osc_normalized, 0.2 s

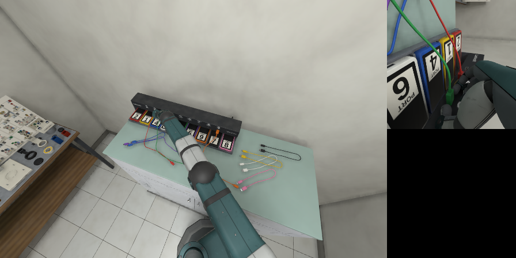R 118 861 75, 55 48 -68, -68 73 -4, 14, tips 19 27 107, 18 67 108, 6 43 67. Base. Head 60 55. Camera -24 236 784, 29 50 -82, 87 -50 0

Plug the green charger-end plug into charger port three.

[-0.009, -0.005, 0.005, 0.000, 0.000, 0.000, 0.63, -0.009, -0.031, 0.000, -0.006, 0.021, -0.001, 0.000, 0.004, 0.021, 0.000, 0.000, 0.000, 0.000, 0.000]
